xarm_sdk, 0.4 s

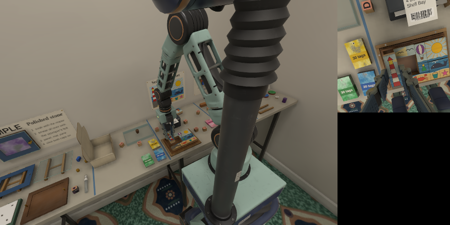R 408 75 887, -1 -1 -100, 0 -100 1, 27. Base. Camera -217 312 1519, 76 -30 -58, -44 -89 -11
arm.set_servo_cartesian([407.8, 75.2, 887.4, 179.6, 0.4, 0.3])
arm.set_gripper_position(164)
base.move(0.0, 0.0, 0.0)

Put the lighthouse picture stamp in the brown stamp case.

arm.set_servo_cartesian([410.6, 79.7, 880.6, 179.6, -0.1, -0.7])
arm.set_gripper_position(127)
base.move(0.0, 0.1, 0.0)
